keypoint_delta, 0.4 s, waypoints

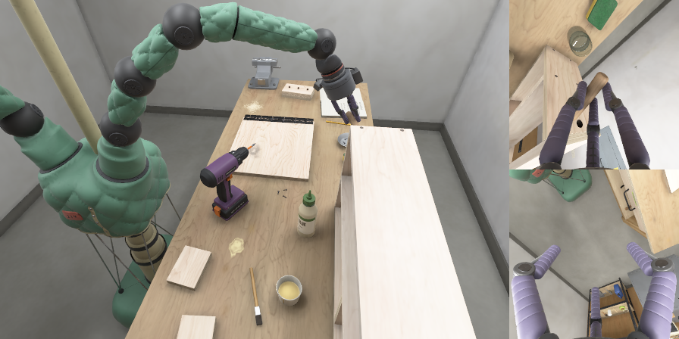R -636 325 310, 0 100 0, 98 0 -20, 102. L 269 510 763, 46 88 -9, 43 -13 89, 28. Camera 812, -4 68 73, 100 6 0

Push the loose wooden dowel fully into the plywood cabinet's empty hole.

R500500500496500501505500499 L527499485487504476511497525
